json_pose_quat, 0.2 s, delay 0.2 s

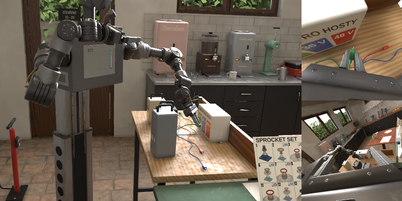R 451 -120 663, 5 100 -7, 96 -7 -28, 110. L 452 515 102, 54 14 -83, 26 -96 1, 15. Base. Camera 1380 -1087 757, -61 74 -27, 77 64 4
{"right": {"position": [0.451, -0.120, 0.663], "rotation": [0.536, -0.597, -0.422, -0.422], "gripper": 0.110}, "left": {"position": [0.452, 0.515, 0.102], "rotation": [0.035, -0.949, -0.128, -0.287], "gripper": 0.015}, "base": [0.000, 0.000, 0.000]}

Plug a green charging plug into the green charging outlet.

{"right": {"position": [0.450, -0.119, 0.663]}, "left": {"position": [0.373, 0.569, 0.081], "rotation": [0.080, -0.923, -0.264, -0.269], "gripper": 0.000}}
